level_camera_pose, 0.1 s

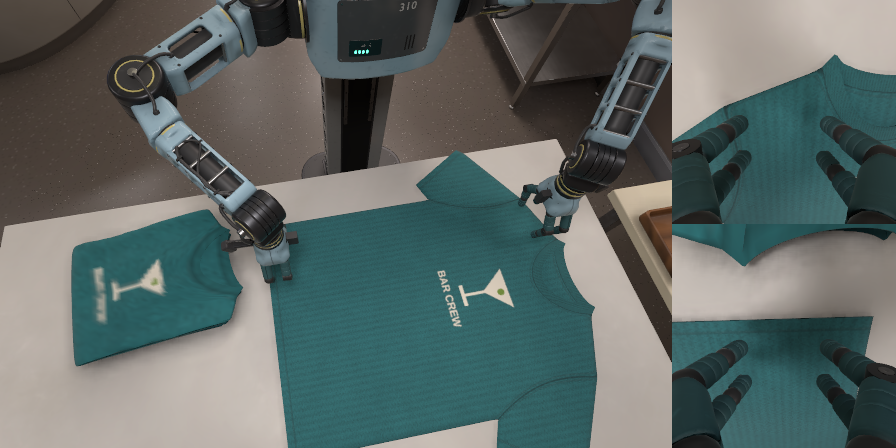R -130 789 273, 0 100 0, -16 0 99, 63, tips 19 -39 131, 19 40 131, -19 40 131, -19 -40 131. L 454 789 376, 0 100 0, 16 0 -99, 63, tips 19 40 131, 19 -39 131, -19 -40 131, -19 39 131. Base. Camera 852, -1 91 41, 100 1 0
R468697318500600500484500599063t500500500i500500500m500500500r500500500 L613697344500600500516500401063t500500500i500500500m500500500r500500500 B500500500

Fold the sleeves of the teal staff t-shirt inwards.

R467698318501600500482500598063 L613698344500600500517500402063
